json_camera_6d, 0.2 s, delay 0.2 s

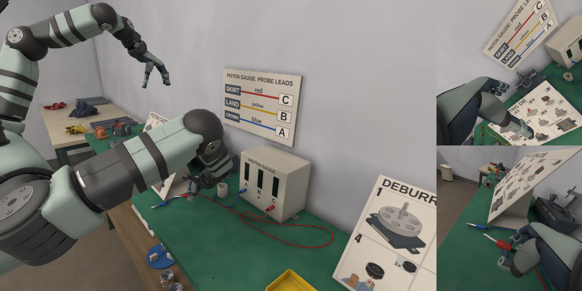R -110 189 869, -45 85 26, -16 -36 92, 3, tips 14 27 90, 15 48 92, 6 38 52, -9 36 47. L -223 -222 865, 0 93 37, -68 27 -68, 81, tips 13 10 103, 18 -89 104, 3 -89 105, -11 -90 102. Base. Camera 570, 0 -93 -38
{"right": {"position": [-0.110, 0.189, 0.869], "rotation": [-0.876, -0.375, -0.303, -0.161, -0.364, 0.917], "gripper": 0.003, "thumb": [0.014, 0.027, 0.090], "index": [0.015, 0.048, 0.092], "middle": [0.006, 0.038, 0.052], "ring": [-0.009, 0.036, 0.047]}, "left": {"position": [-0.223, -0.222, 0.865], "rotation": [0.736, 0.257, -0.627, -0.677, 0.273, -0.683], "gripper": 0.081, "thumb": [0.013, 0.010, 0.103], "index": [0.018, -0.089, 0.104], "middle": [0.003, -0.089, 0.105], "ring": [-0.011, -0.090, 0.102]}, "base": [0.000, 0.000, 0.000]}

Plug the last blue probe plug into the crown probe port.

{"right": {"position": [-0.160, 0.193, 0.875], "rotation": [-0.721, -0.243, -0.649, -0.584, -0.294, 0.757], "gripper": 0.000, "thumb": [0.014, 0.036, 0.086], "index": [0.017, 0.038, 0.086], "middle": [0.006, 0.038, 0.052], "ring": [-0.009, 0.035, 0.048]}, "left": {"position": [-0.224, -0.222, 0.865], "rotation": [0.735, 0.256, -0.627, -0.678, 0.274, -0.683], "gripper": 0.081, "thumb": [0.013, 0.010, 0.103], "index": [0.018, -0.089, 0.104], "middle": [0.003, -0.089, 0.105], "ring": [-0.011, -0.090, 0.102]}, "base": [0.000, 0.000, 0.000]}
